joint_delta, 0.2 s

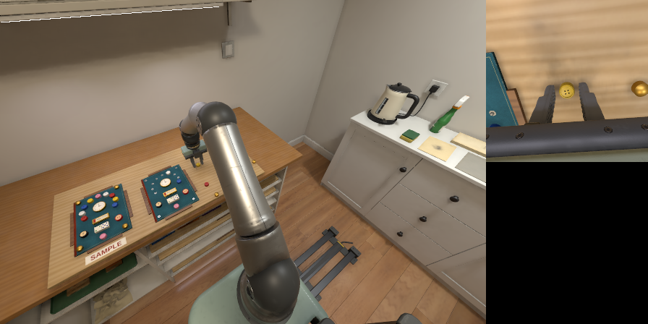R joints 11 51 9 78 -8 52 2, 661 -56 31, 0 0 -100, -4 -100 0, 32. Torso joints 486. Base. Camera -1 105 699, 58 -39 -72, -56 -83 0

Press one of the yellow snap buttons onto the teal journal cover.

R500500500500500500500468
